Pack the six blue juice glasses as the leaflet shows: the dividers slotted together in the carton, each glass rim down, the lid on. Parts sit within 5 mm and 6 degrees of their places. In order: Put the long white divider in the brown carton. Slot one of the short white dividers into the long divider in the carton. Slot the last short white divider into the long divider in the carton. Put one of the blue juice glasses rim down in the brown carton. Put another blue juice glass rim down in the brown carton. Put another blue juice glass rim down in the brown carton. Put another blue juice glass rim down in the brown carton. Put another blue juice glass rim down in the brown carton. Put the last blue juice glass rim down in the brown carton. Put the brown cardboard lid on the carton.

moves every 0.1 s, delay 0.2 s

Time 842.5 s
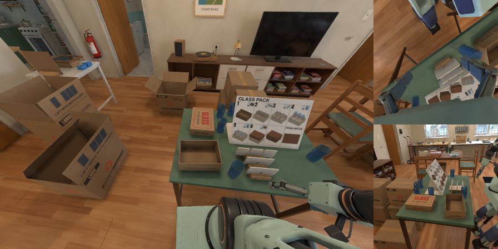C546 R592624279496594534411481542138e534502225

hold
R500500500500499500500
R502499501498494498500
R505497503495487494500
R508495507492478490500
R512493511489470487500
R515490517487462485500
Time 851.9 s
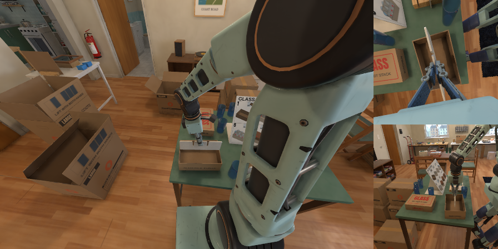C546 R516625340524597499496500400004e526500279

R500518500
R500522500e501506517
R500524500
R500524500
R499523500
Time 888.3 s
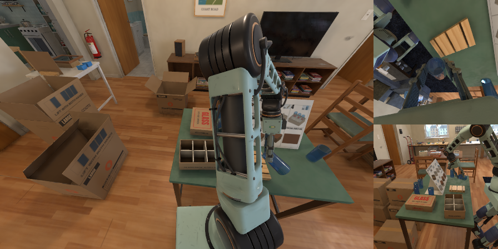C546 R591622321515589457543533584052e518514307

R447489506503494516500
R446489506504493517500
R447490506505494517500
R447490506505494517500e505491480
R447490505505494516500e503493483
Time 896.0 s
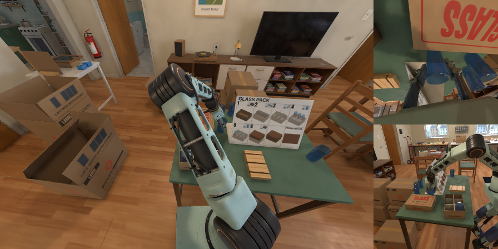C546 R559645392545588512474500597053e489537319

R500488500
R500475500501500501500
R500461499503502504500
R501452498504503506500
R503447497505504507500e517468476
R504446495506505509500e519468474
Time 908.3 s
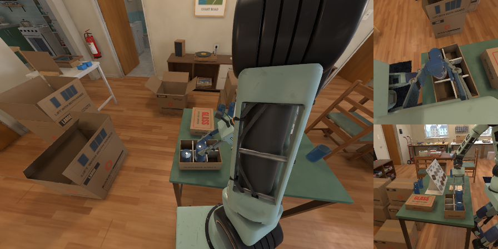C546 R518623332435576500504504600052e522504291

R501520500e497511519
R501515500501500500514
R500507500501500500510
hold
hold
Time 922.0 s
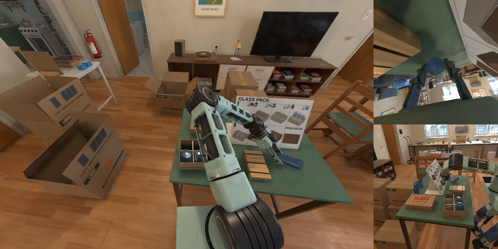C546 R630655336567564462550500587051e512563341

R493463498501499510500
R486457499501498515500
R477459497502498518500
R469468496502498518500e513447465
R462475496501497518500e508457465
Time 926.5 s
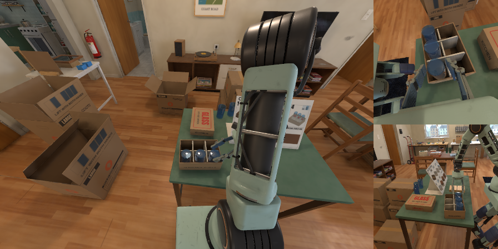C546 R536633332434575502503500600062e535512306

R504475520503498489500
R507481533503498485505
R509489543504497484500e485498495
R511494549504497484508e484504508
R511497551503497484500e484508515
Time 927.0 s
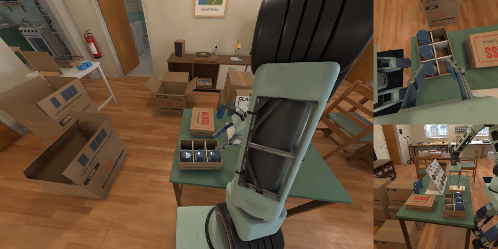C546 R539621343449586503500496600065e530504291

R511499551503497484500e484511519
R511501551504497484500e483513521
R511501551504497484504e482515523
R511500550503498485500e482517524
R512500551503498484500e482521526
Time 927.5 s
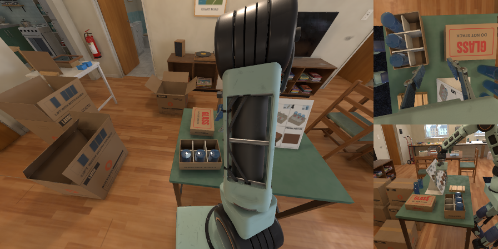C546 R546619370477597506491492599072e521509300

R512501551503497484500e482524527
R511500550503497484503e484527527
R512500551503497484500e485530529
R512501550502497484500e487534529
R512503550502497483500e490538530
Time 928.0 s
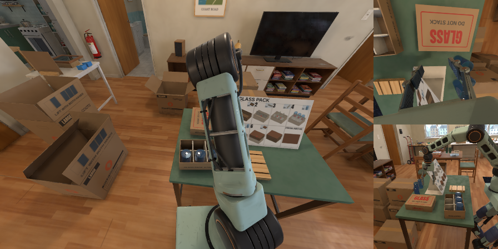C546 R553619399506599509483493598077e512522315

R512506549502496483500e492542529
R511511543502496483500
R510516535502497484503
R507517522501498488500
R505516510501499492500
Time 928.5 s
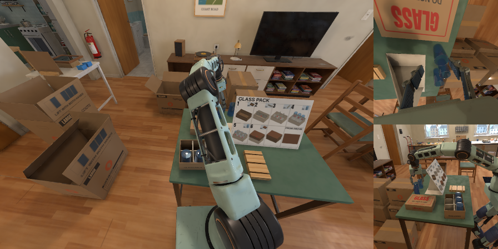C546 R559622424536593511475498597078e508544332

R503510502
R500504500
hold
hold
R502512500500500500495
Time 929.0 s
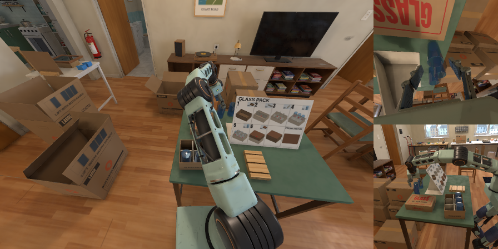C546 R560627428545588512474500597080e506553336

R504524500500500500489
R507534502
R508534503500500500494
R509529502
R508521502e502514505
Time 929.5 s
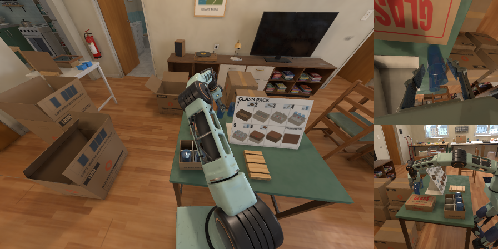C546 R563638429545588512474500597068e506557337

R505511501
hold
hold
R500499500500499500474
hold
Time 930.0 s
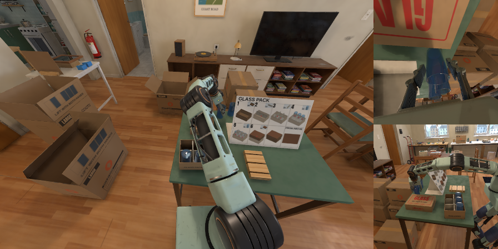C546 R565646429545588512474500597066e507562340

hold
hold
hold
hold
hold
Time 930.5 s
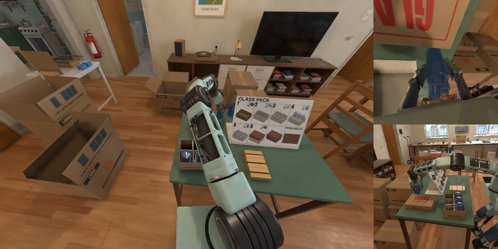C546 R565646429545588513473500596054e507562339

hold
R500489500501501501500
R500476500502502503500
R500461500505504506500
R500454499507505510500
R501448498507506512500
R502447497507507512500e515467486
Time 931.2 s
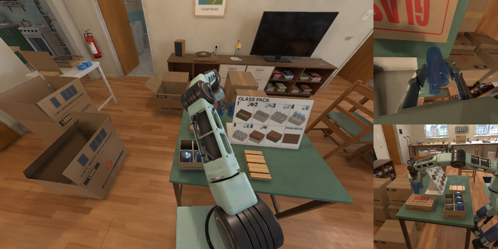C546 R565636429541590515477495597054e509555337

R501448497508507513500e514469485
R502447495507507513500
R504446492507507513500
R505449490506506513500
R506450487506506513500
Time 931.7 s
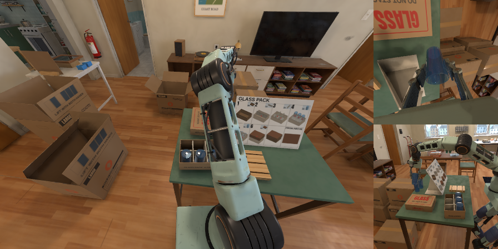C546 R566607428522594525492476597054e517536329

R509451483505507513500
R513456475504506512500e514476478
R517463469504505511500e511475474
R520475462503504508500e509474470
R524486458502503506500e508477469
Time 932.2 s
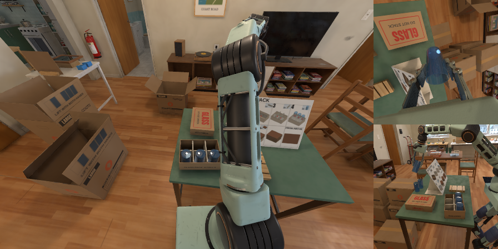C546 R570581419503594534511466593054e527521318

R526494455501503506500
R528498455501503507500
R528502456502503507500
R529505456502503508500
R528506458501504509500
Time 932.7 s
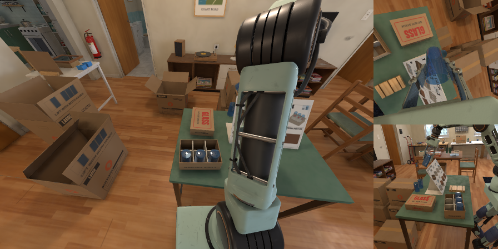C546 R583573396492591540522463590054e532509300

R529507458501504509500
R529508458502504509500e515498494
R530509458502504510500
R530511458502504510500
R531512458501504511500
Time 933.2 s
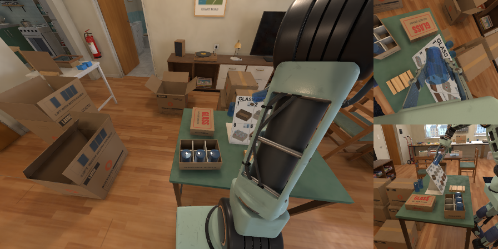C546 R598577371480587545535463586054e540504291

R530512459501504511500
R531514459501504511500
R529516460501504511500
R529519461501504511500e537518509
R528522463501504511500
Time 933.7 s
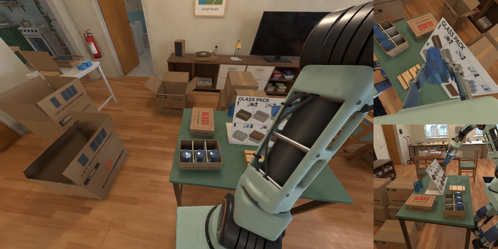C546 R613583350468580550548468582054e555508292

R527526464501504511500e544521495
R524530466501504511500e545519483
R523535467500504511500e546521477
R521538472500503510500e544523475
R519541475500503509500e542526473
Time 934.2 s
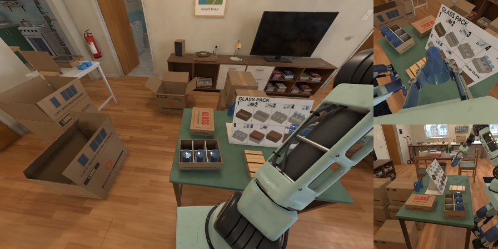C546 R629597327454569556561479577054e578519291

R516543478501503509500e539529474
R513546481501503509500e537533476
R511549486500503508500e532536481
R509551488500502507500
R506549492500502506500
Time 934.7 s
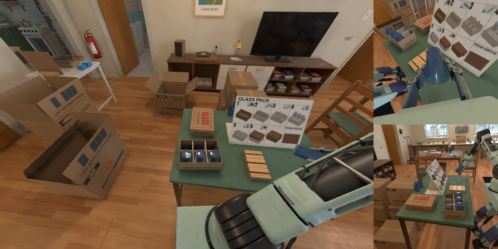C546 R638620314444558559567490573054e601536277

R504549495499502506500
R502544497499502505500
R501536498500501503500
R500525499500501501500
R500517500500500501515
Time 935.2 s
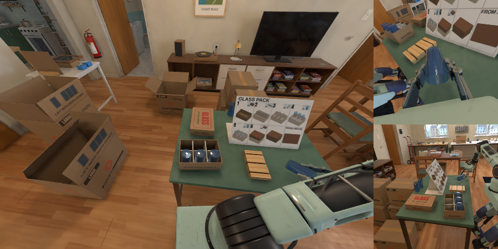C546 R641648310439551561570500571054e614559272

R500508500500500500508
hold
hold
hold
hold
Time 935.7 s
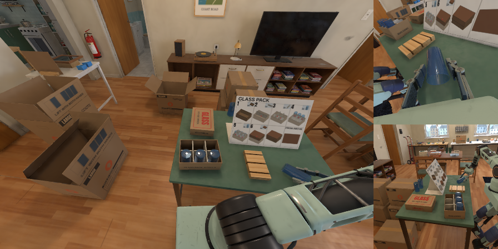C546 R641656309438549561570501571062e617566271

R499500501497500497500
R499500501495500494500
R498499502492500491500
R498500502489500489500e482468522
R497499503487500487500
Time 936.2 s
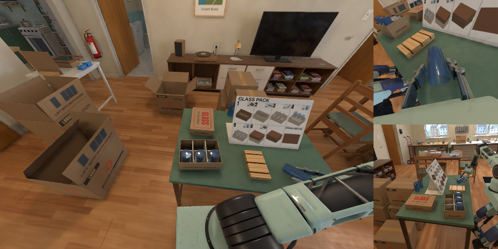C546 R641656310441555559571500571062e615561273

R497499503487499487500
R497499502487499487500
R497500503487500487500
R497499503487500487500
R497499503487500487500
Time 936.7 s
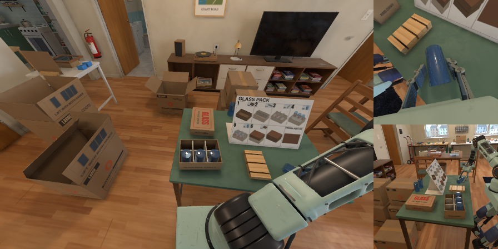C546 R640655311456578544570500571062e604543285

R496500504487500487500
R496500504488499487500
R497499503487499487500
R496499504487500487500
R496500504487500487500
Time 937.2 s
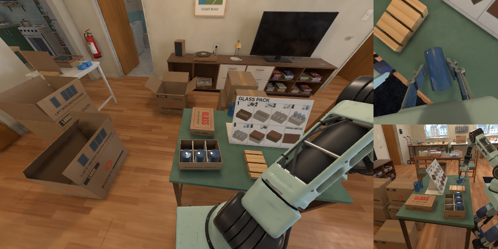C546 R638655312477595522571500571062e588530296

R496500503487500487500e465495527
R496500504487500487500
R496500504487500487500
R496500504487500487500
R495501504487500487500
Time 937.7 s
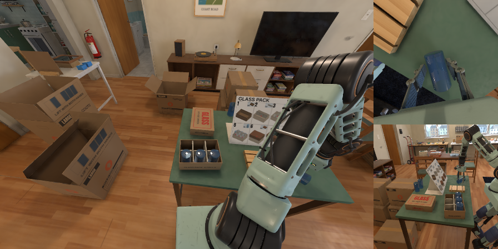C546 R636655314499600500571500571062e570526310

R496501504487500487500
R496501504487500487500
R496501504488500487500
R496501504487500487500
R496501504487500486500e453542529
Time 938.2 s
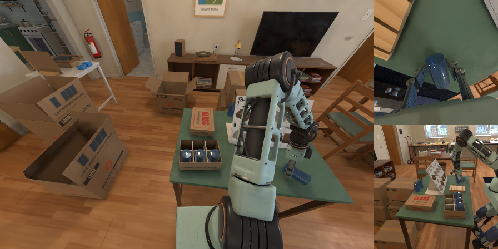C546 R634655316525593474571500571062e549533326

R496501504487499486500e454546525
R496501503487499487500e459549520
R496501503487500487500
R496501504488500487500
R496501503489500488500
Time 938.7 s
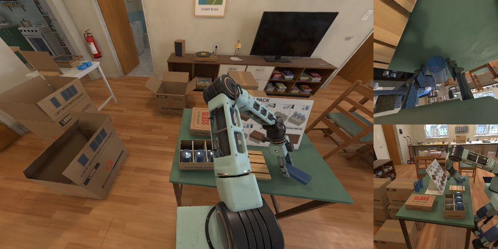C546 R632655318547575454570500571062e525556340

R497501502491500491500
R499500502494500494500
R500500501
R499501500499500499500
hold
